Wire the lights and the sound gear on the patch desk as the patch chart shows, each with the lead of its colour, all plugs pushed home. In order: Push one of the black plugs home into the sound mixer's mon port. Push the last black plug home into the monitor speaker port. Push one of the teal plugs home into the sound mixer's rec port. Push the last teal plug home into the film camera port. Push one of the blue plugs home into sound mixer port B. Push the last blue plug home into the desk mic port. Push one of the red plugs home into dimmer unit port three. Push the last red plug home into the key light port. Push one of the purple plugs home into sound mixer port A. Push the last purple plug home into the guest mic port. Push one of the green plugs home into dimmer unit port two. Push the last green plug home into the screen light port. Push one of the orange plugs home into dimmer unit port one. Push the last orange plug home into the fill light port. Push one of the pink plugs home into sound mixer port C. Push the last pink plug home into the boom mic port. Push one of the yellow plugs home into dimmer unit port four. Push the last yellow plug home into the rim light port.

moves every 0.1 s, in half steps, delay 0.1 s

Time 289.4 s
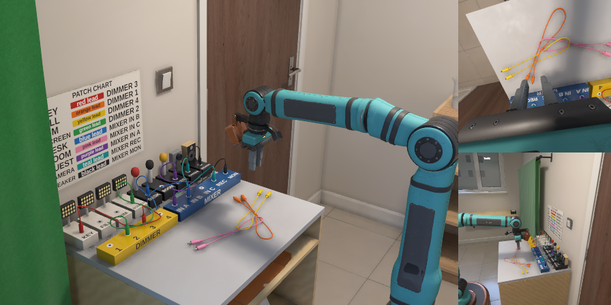C524 R523693653497600502443500418026

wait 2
R500502503498484497500
R499508506497468495500
R497512509494456492500
R496512509495452491500
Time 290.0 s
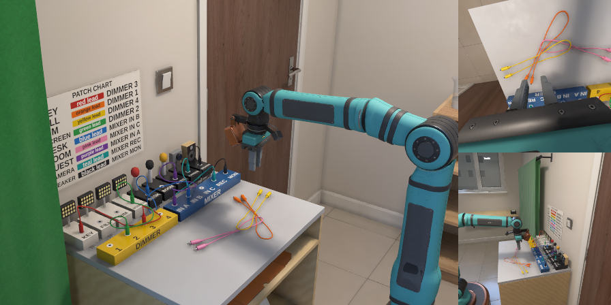C524 R522694653499600501454500411026

R496512509495450491500
R495512509499450492500
R495514510499448490500
R494512510499450490500
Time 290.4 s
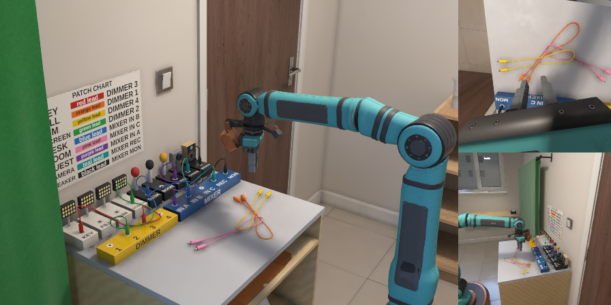C524 R521697655504600499480500402026

R494512511498450490500
R493512511499450490500
R495514510499450490500
R494514510502450490500
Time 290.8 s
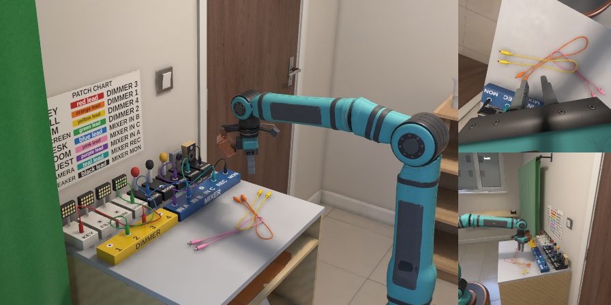C524 R520699657510599501509500400026

R495512510503450492500
R494512511503450492500
R495512511504450491500
R495512511505450491500
